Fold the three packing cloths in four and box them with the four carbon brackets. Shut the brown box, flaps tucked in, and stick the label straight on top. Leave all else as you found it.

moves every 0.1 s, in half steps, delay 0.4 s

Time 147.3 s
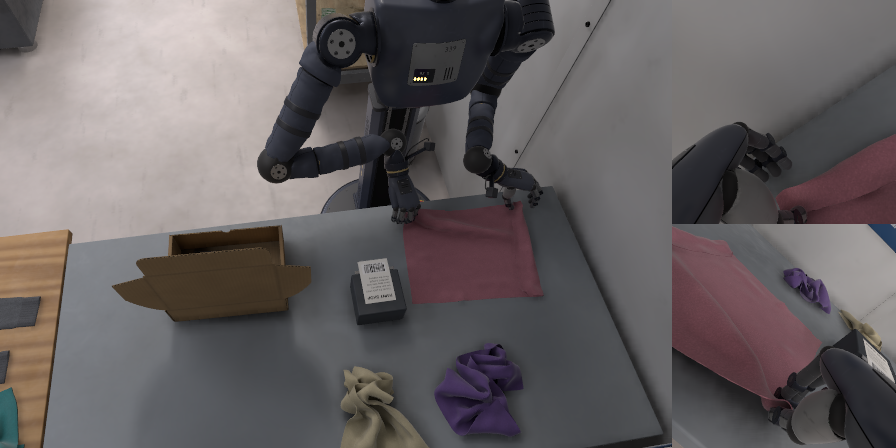C561 R558793420505599484530483406000t517542624i522552626m507547625r487547622l473549609e469747431 L641791431532593483405532499040t516481624i521426626m504426625r488425621l472423609e621765518

L503448466510524507500
L502472474508526506500
L502484479507528504500
L502486479507530504500
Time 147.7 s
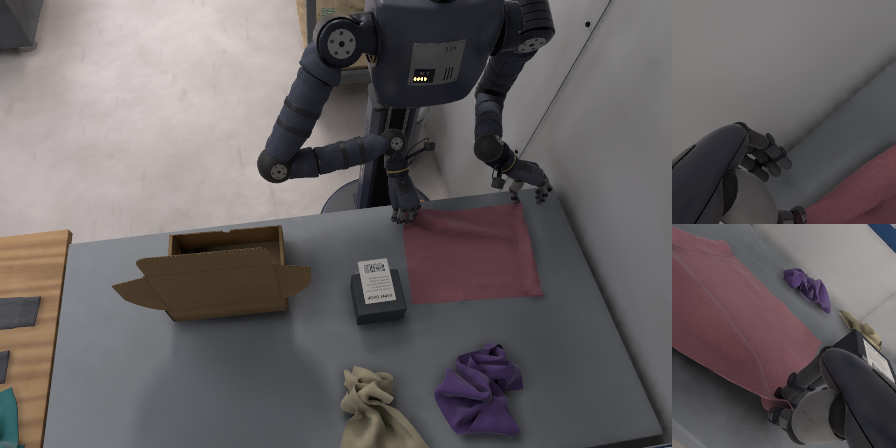C561 R558793420505599484530483406000t517542624i522552626m507547625r487547622l473549609e469747431 L641779428525596485405527513040t515481624i521426626m504426625r488425621l472423609e624766514

L503486475506528505500
L504486469506528505500
L503484466506528505500
L501484465506530505500e534496467
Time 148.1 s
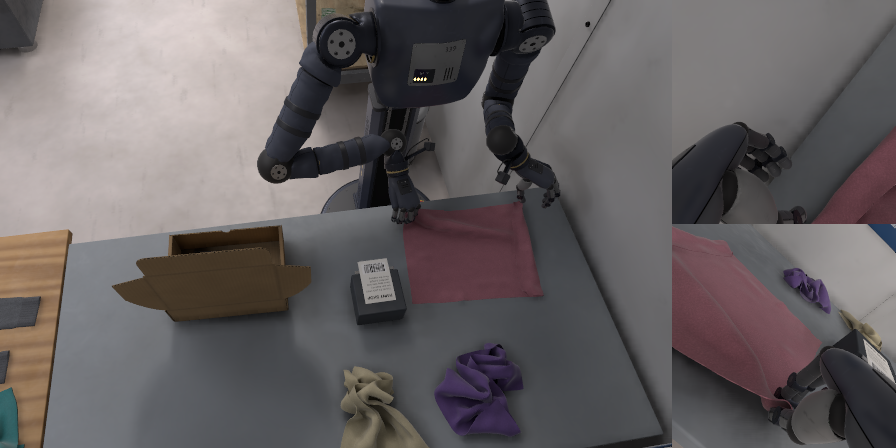C561 R558793420505599484530483406000t517542624i522552626m507547625r487547622l473549609e469747431 L642773422519597487409522534040t515481624i521426626m504426625r488425621l472423609e629767507

L502484463506530505500e535496464
L503484462507528504500e532496462
L505484462507528504500
L502484463506528505500
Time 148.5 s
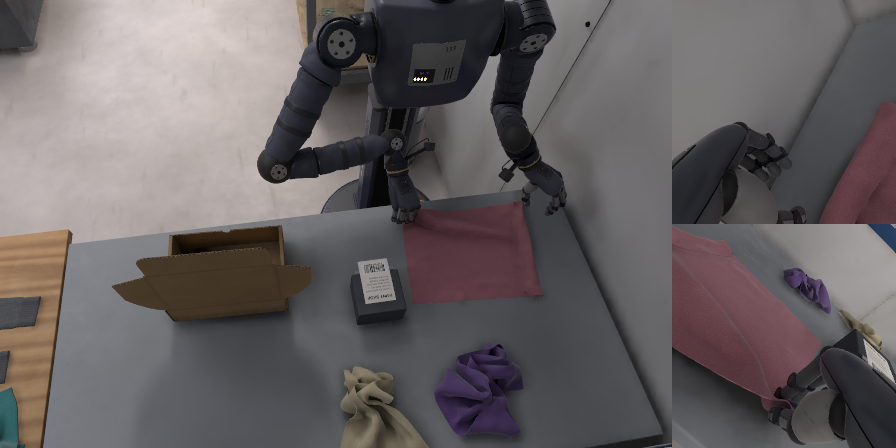C561 R558793420505599484530483406000t517542624i522552626m507547625r487547622l473549609e469747431 L642770416512599489417516553040t515481624i521426626m504426625r488425621l472423609e635767502

L502484463506528505500
L502484463506528505500
L502484463506528505500
L502484463506528505500
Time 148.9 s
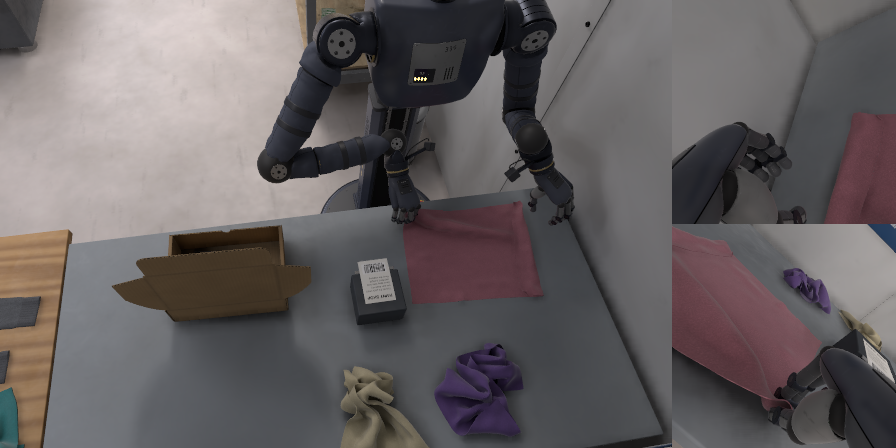C561 R558793420505599484530483406000t517542624i522552626m507547625r487547622l473549609e469747431 L642767408508599492430511571040t515481624i521426626m504426625r488425621l472423609e641766494

L502486468505526504500
L502488472505522504500
L502492479504518502500
L501492485502512501500
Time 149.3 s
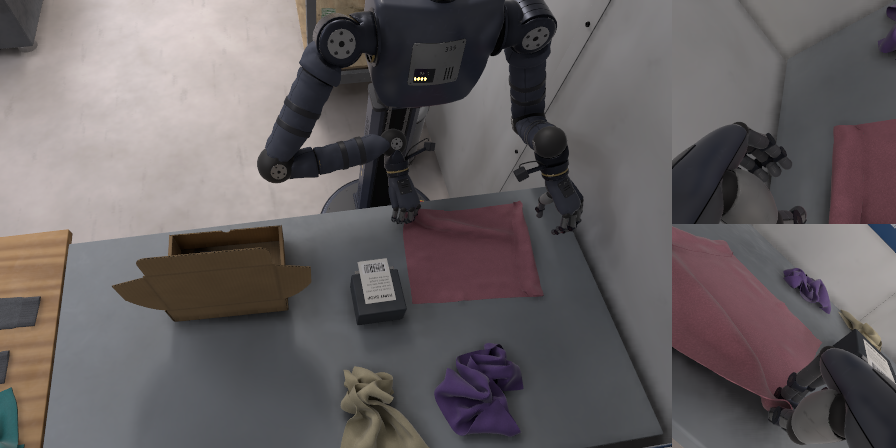C561 R558793420505599484530483406000t517542624i522552626m507547625r487547622l473549609e469747431 L642764401503600496444505582040t515481624i521426626m504426625r488425621l472423609e646764486

hold
L501498498
L500500500500500500500
hold
